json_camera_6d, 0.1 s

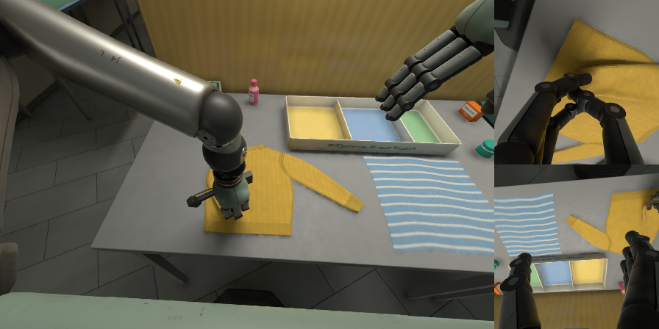R 288 -91 306, 0 62 79, -100 -4 3, 126, tips 0 -75 145, 23 74 147, 0 74 147, -23 74 147. L -38 115 547, 0 61 80, -42 -72 55, 0, tips 0 -2 140, 23 10 141, 0 -14 151, -23 12 141. Base. Head 3 52. Camera 559, 0 -61 -79
{"right": {"position": [0.288, -0.091, 0.306], "rotation": [-0.052, 0.787, -0.614, -0.999, -0.041, 0.032], "gripper": 0.126, "thumb": [0.000, -0.075, 0.145], "index": [0.023, 0.074, 0.147], "middle": [0.000, 0.074, 0.147], "ring": [-0.023, 0.074, 0.147]}, "left": {"position": [-0.038, 0.115, 0.547], "rotation": [-0.907, 0.337, -0.252, -0.421, -0.721, 0.551], "gripper": 0.000, "thumb": [0.000, -0.002, 0.140], "index": [0.023, 0.010, 0.141], "middle": [0.000, -0.014, 0.151], "ring": [-0.023, 0.012, 0.141]}, "base": [0.000, 0.000, 0.000], "head": [0.051, 0.907]}

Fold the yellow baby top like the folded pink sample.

{"right": {"position": [0.288, -0.091, 0.306], "rotation": [-0.052, 0.788, -0.614, -0.999, -0.041, 0.032], "gripper": 0.126, "thumb": [0.000, -0.075, 0.145], "index": [0.023, 0.074, 0.147], "middle": [0.000, 0.074, 0.147], "ring": [-0.023, 0.074, 0.147]}, "left": {"position": [-0.032, 0.123, 0.553], "rotation": [-0.924, 0.306, -0.228, -0.381, -0.734, 0.562], "gripper": 0.000, "thumb": [0.000, -0.015, 0.132], "index": [0.023, 0.010, 0.140], "middle": [0.000, 0.012, 0.139], "ring": [-0.023, 0.011, 0.141]}, "base": [0.000, 0.000, 0.000], "head": [0.052, 0.907]}
